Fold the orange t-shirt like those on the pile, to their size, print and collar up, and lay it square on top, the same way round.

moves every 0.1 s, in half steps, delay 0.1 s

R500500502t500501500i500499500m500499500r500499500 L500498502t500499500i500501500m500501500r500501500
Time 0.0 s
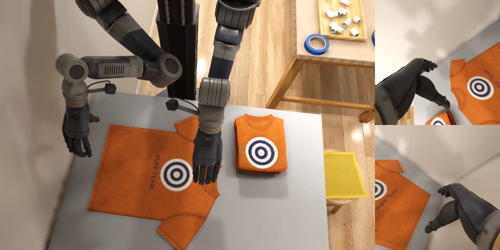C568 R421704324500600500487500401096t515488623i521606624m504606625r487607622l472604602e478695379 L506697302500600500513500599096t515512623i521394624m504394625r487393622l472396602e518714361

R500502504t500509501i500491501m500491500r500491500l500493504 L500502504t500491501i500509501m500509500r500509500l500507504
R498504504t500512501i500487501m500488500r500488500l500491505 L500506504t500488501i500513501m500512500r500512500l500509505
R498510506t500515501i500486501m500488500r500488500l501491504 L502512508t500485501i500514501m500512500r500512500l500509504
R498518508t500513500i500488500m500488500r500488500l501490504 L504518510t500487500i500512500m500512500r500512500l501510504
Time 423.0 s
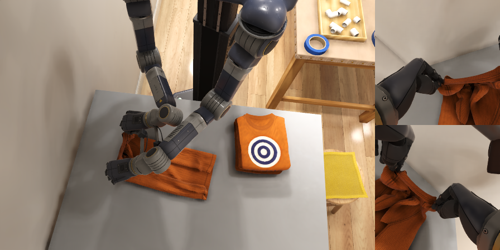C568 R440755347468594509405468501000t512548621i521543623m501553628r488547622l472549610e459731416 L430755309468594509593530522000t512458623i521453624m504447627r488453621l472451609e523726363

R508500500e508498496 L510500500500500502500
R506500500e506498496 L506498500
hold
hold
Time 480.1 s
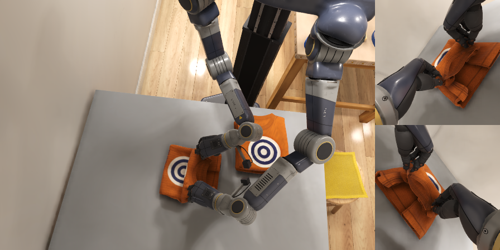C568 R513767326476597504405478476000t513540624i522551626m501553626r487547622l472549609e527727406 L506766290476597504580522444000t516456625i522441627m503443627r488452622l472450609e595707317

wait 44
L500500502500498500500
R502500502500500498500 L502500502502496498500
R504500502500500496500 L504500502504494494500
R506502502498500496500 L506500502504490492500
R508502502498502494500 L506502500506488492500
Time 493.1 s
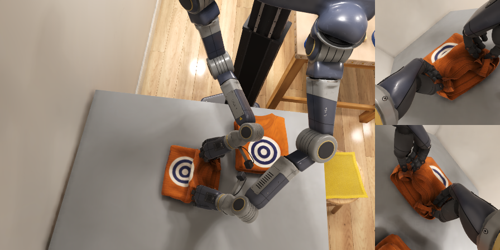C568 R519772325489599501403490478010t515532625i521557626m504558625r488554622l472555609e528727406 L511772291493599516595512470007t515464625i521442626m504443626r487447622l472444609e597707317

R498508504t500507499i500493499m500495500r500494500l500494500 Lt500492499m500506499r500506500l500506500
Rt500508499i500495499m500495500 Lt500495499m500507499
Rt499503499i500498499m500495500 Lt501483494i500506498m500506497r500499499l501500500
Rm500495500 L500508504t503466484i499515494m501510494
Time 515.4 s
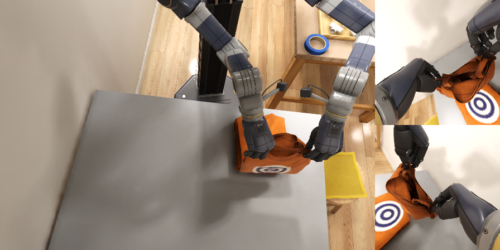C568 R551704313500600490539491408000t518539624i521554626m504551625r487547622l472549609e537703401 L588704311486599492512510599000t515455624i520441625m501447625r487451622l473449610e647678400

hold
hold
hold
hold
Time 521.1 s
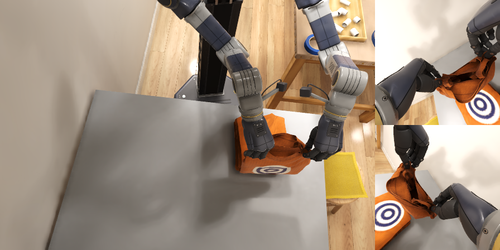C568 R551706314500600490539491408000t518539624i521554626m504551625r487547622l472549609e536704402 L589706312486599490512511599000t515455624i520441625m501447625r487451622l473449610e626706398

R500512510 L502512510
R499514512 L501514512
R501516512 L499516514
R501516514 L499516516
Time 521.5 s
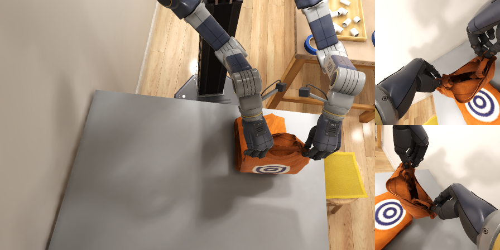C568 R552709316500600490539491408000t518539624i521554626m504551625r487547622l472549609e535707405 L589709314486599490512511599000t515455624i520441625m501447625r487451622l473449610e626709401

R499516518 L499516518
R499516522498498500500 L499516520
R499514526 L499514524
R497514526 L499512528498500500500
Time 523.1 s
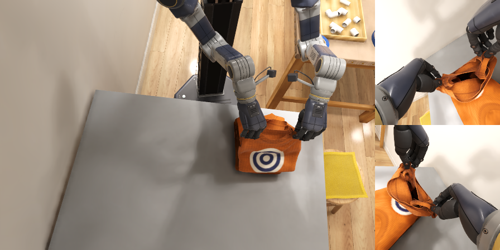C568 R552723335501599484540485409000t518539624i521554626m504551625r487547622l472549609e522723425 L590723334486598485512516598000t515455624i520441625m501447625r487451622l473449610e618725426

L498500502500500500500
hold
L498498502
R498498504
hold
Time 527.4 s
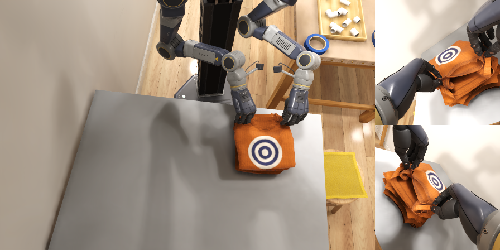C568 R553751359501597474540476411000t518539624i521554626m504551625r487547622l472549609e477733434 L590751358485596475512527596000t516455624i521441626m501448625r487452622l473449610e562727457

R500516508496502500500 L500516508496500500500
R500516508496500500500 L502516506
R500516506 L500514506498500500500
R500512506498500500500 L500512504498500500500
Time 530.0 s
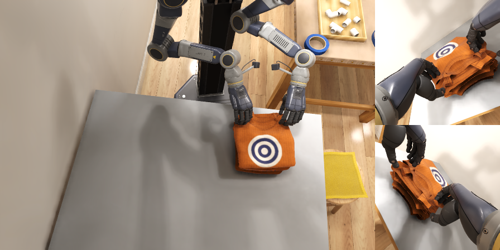C568 R551756365500596471539473412037t515520624i521573625m504573625r488573622l472576609e469732432 L591756363485595472512530595038t515479624i521427625m504427625r487427621l472424609e556723460

hold
hold
hold
hold
L502500502
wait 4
R500498502 L500496502
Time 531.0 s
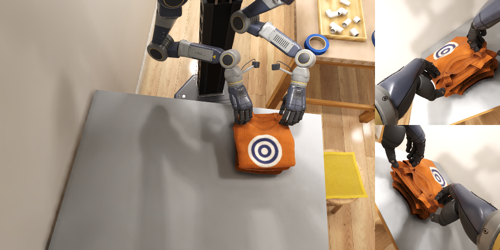C568 R551756365500596471539473412037t515520624i521573625m504573625r488573622l472576609e469732432 L591756363485595472512530595038t515479624i521427625m504427625r487427621l472424609e556723459

R500494502500502500500 L500494502
R500490502502504500500 L500492502502500498500
R500486502502504498500 L500488502
R498482504504506498500 L500482504502500496500
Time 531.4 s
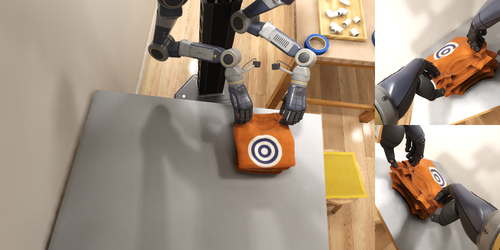C568 R551754365500596472537474411037t515520624i521573625m504573625r488573622l472576609e470732433 L592754363486595473512528595038t515479624i521427625m504427625r487427621l472424609e556724459

R498478504504508498500 L500478504504500496500e500500496
R498476504504508498500 L500476502504500496500e504504494
R498476504506508496500 L502476502504498496500e510506496
R498476506506508496500 L504476502506498496500e512508497
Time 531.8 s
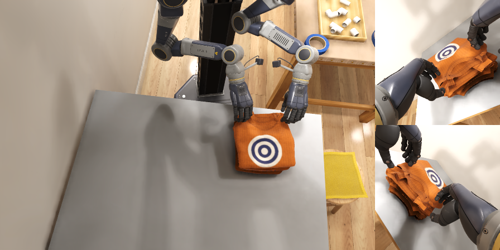C568 R550749366501597476531477408037t515521624i521573625m504573625r488573622l472576609e474733433 L592749364489597476513525596038t515479624i521427625m504427625r487427621l472424609e557724459

R496476506506508498500 L504476504506500494500
R492476506506508498500 L508478502506500494500
R488478505506510498500 L508478502504498496500
R486478505504510498500 L512478503504498496500
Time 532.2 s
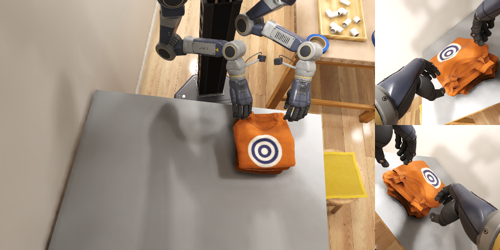C568 R549744367501598481524481405037t515521624i521573625m504573625r488573622l472576609e478733434 L594744364493598481513520597038t515479624i521427625m504427625r487427621l472424609e562726457

R484478507504508498500 L514478503506500496500
R482480507506508496500 L516480503506500494500
R482484507506508498500 L516484501
R486486507504506498500 L514486501502498496500
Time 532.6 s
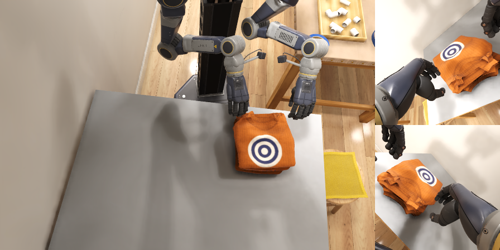C568 R545740368502599485517485403037t515521624i521573625m504573625r488573622l472576609e480733434 L597740364497599484513516598038t515479624i521427625m504427625r487427621l472424609e569729454

R488490505502504498500 L510488502
R490494504 L504492502502500498500
R494496504502502500500 L504496500
hold
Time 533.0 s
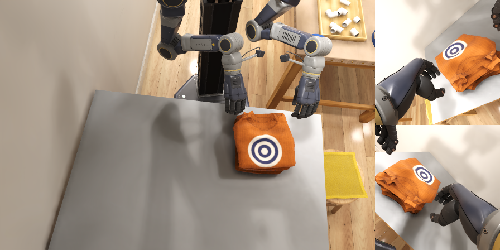C568 R543739369502599486515486402037t515521624i521573625m504573625r488573622l472576609e479733434 L599739364498599486513514598038t515479624i521427625m504427625r487427621l472424609e572731453

L500498502
hold
hold
R498498500t500495500i500505500m500505500r500505500l500505500 L500500500t500505500i500496500m500496500r500495500l500496500
R496500496500502500500t500493500i500507500m500507500r500508500l500507500 L504500496t500507500i500493500m500493500r500492500l501494500
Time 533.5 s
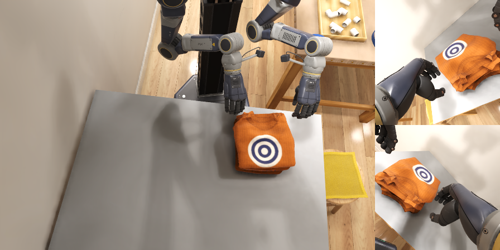C568 R543739369502599487515487402037t515520624i521573625m504573625r488573622l472576609e480733434 L599739364498599486513514598038t515479624i521427625m504427625r487427621l472424609e573731453

R492500492 L506500492502498502500
R490500490500502498500r500503500 L511498488l500497500
R487500487502502498500m500501500 L513500485502498502500
R485500483502504498500 L515500481t500501500
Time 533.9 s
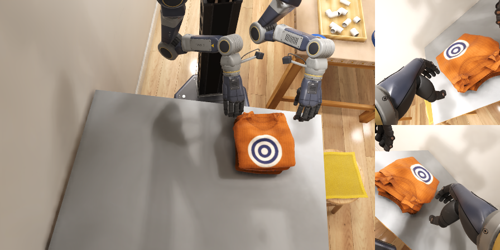C568 R541739366503599487513487402051t515514624i521580625m504580625r487581622l472582609e480733435 L601739362497599487512513598051t515486624i521420625m504420625r487419621l473418609e579732451

R483500479502504496500 L519500477502498502500l500499500
R481502475502504496500 L521502473502496502500
R479504473502504498500 L521506469504496502500
R479506473504504498500 L519506467504496504500
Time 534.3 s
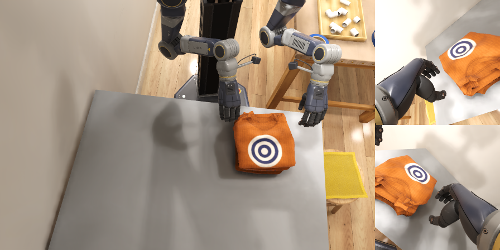C568 R538739361505599489510489401051t515514624i521580625m504580625r487581622l472582609e481733435 L605739356496599489509511599052t515487624i521420625m504420625r487419621l472417609e591733446

R481506471504506496500 L517506469502496504500
R485508473502506496500 L513508471502496502500
R487508475502506496500 L511508470504496502500
R489510475504506496500 L507508472504496504500
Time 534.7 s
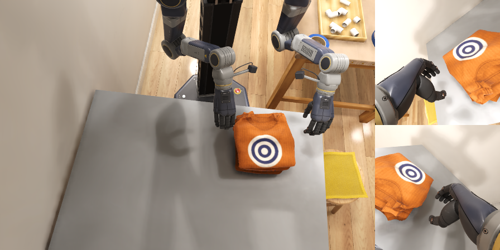C568 R534741355507599492506491401051t515514624i521580625m504580625r487581622l472582609e485733435 L609741348494600492506508599052t515487624i521420625m504420625r487419621l472417609e601732441

R493512476504506496500 L503510474502496504500e535494486
R495516478502506496500 L499514474502496504500e529494485
R495522478502506496500 L497518474504496502500
R497528478504506496500 L495522474504496502500
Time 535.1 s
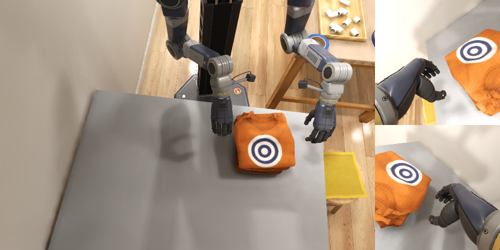C568 R533745349509599495501494400051t515514624i521580625m504580625r487581622l472582609e489733435 L610744342491599495503505600052t515487624i521420625m504420625r487419621l472417609e608731438

R497530480502506496500 L495528476502496502500
R499532486502504498500 L495532478502496504500
R498530494502504498500 L497532486502496504500
R500526498502504496500 L498528496502496502500
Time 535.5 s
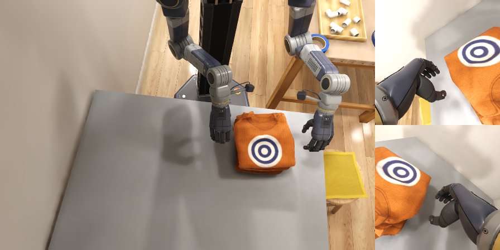C568 R533752345511599497497497400051t515514624i521580625m504580625r487581622l472583609e490733435 L609751336488599498500502600052t515487624i521420625m504420625r487419621l472417609e609730435

R502524500502504496500 L496524502502498502500
R500520500502504498500 L494522502502498502500
R500516502502504498500 L496518502
R502512502 L496514502502498500500
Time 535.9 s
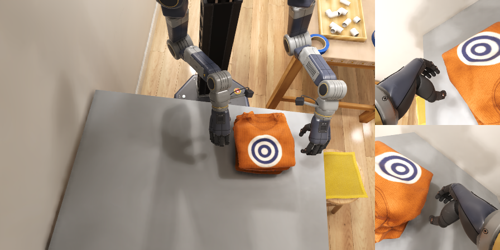C568 R533757345513599498494499400051t515514624i521580625m504580625r487581622l472583609e488733435 L608757336487599499498501600052t515487624i521420625m504420625r487419621l472417609e608731436

R502510502 L498508502
R500504502500502500500 L498504502
R500500502
hold
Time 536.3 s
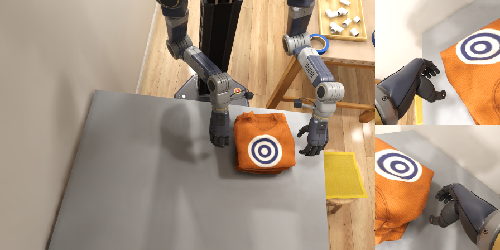C568 R533759345514599499492500400051t515514624i521580625m504580625r487581622l472583609e488733435 L608759336487599500497500600052t515487624i521420625m504420625r487419621l472417609e607731436

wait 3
R500500502
R502500502 L496498502
R504498500 L494498502
R506498500 L494498502
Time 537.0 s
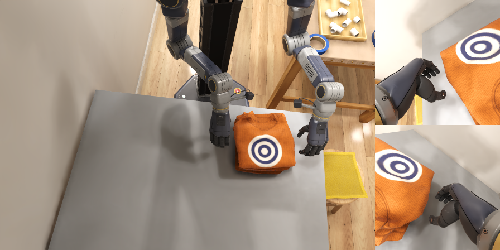C568 R534759345514599499492500400051t515514624i521580625m504580625r487581622l472583609e489733435 L607759336487599500497500600052t515487624i521420625m504420625r487419621l472417609e607731436

R506500502 L492500502
R506500502 L490500502
R508500502 L490498502
R510498502 L490498502
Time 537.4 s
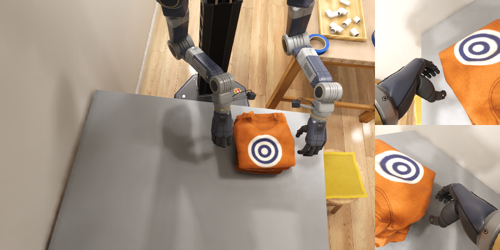C568 R536759344514599499492500400051t515514624i521580625m504580625r487581622l472583609e490733435 L606759336487599500497500600052t515487624i521420625m504420625r487419621l472417609e607731436

R510498502 L490498502
R512498501 L490498502
R512500501 L488500503
R510500500 L488500503
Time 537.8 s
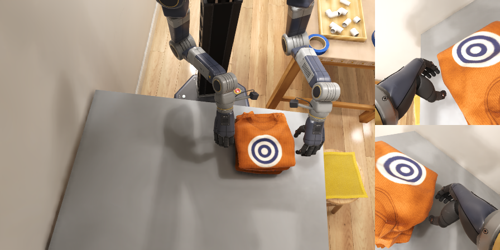C568 R539759344514599499492500400051t515514624i521580625m504580625r487581622l472583609e492733434 L604759336487599500497500600052t515487624i521420625m504420625r487419621l472417609e606731436

R512498503 L488498501
R512498503 L488498501
R512500503 L488498501
R512500501 L488498501
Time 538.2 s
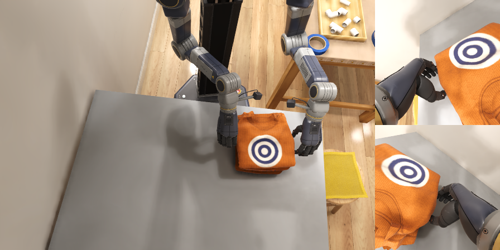C568 R541759344514599499492500400051t515514624i521580625m504580625r487581622l472583609e494733434 L601759336487599500497500600052t515487624i521420625m504420625r487419621l472417609e605731437

R512498501 L488498501
R510498502 L488498501
R510500502 L488500503500500502500
R510500502 L488500503
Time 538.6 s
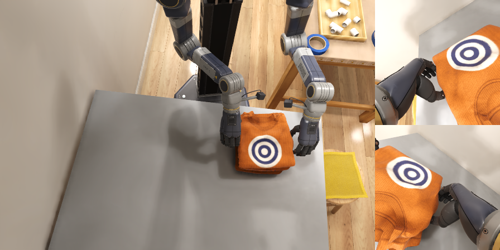C568 R544759344514599499492500400051t515514624i521580625m504580625r487581622l472583609e496732433 L599759336487599500497500600052t515487624i521420625m504420625r487419621l472417609e605731437

R510498500 L490498502
R508498500 L492498502
R506500502 L492500502
R504500502 L492500502
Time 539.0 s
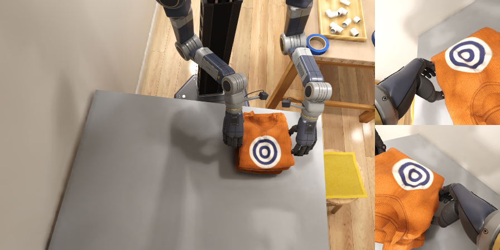C568 R546759344514599499492500400051t515514624i521580625m504580625r487581622l472583609e498732433 L597759336486599500497500600052t515487624i521420625m504420625r487419621l472417609e604732437

R504498502i500501500 L494498502
R504498502
hold
Rt501499501 L498500502
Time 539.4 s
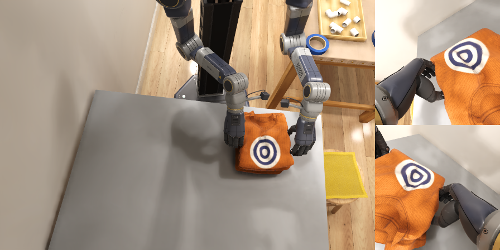C568 R547759344514599499492500400051t514514624i521580625m504580625r487581622l472583609e498732433 L596759336486599500497500600052t515487624i521420625m504420625r487419621l472417609e604732437

hold
Rt502499501
hold
Ri501500501
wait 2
Rt501500499
Ri499500499
L498498502
hold
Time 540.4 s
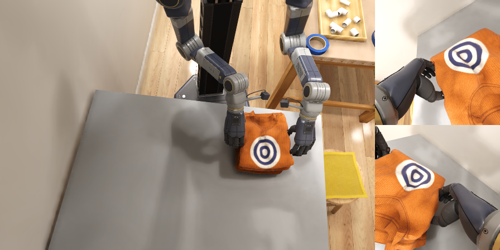C568 R547759344514599499492500400052t516513624i521580625m504580625r487581622l472583609e498732433 L596759336486599500497500600052t515487624i521420625m504420625r487419621l472417609e604732437

hold
Rt500499500
hold
Rt499500500
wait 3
R498500502 L500498502
R496500502 L502498502
R494500502 L504498502
R490498502 L506500502
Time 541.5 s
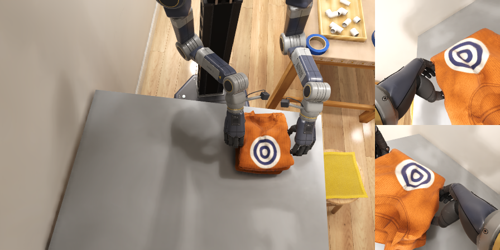C568 R547759344514599499492500400052t515513624i521580625m504580625r487581622l472583609e498732433 L597759336486599500497500600052t515487624i521420625m504420625r487419621l472417609e604732437

R488498501 L508500500
R486500501 L510498500
R486500501 L512498503
R486498501 L514498503
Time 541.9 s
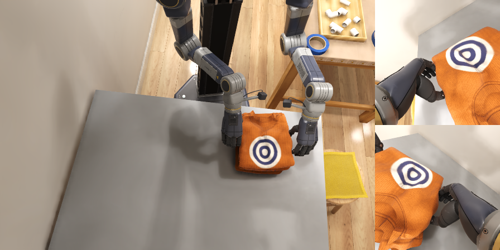C568 R544759344514599499492500400052t515513624i521580625m504580625r487581622l472583609e496732433 L599759336486599500497500600052t515487624i521420625m504420625r487419621l472417609e605731437

R484498501 L514498501
R484500501 L512498501
R484500501 L512498501
R484498501 L512498503
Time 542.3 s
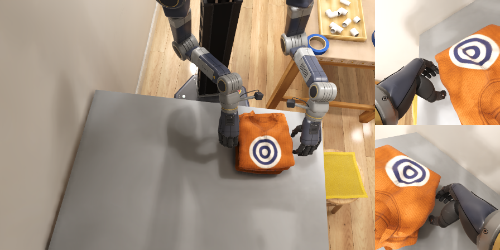C568 R541759344514599499492500400052t515513624i521580625m504580625r487581622l472583609e494733434 L602759336486599500497500600052t515487624i521420625m504420625r487419621l472417609e605731436

R484498503 L512498503
R486500503 L510500502
R490500502 L508500500
R492500502 L508498500
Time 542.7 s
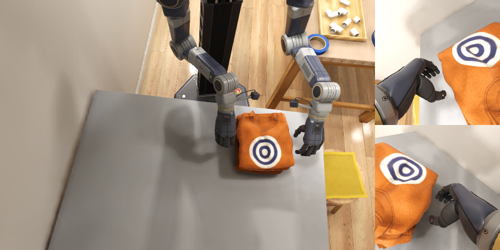C568 R538759344514599499492500400052t515513624i521580625m504580625r487581622l472583609e491733434 L605759336486599500497500600052t515487624i521420625m504420625r487419621l472417609e606731436

R492498502 L506498502
R494498502
hold
hold
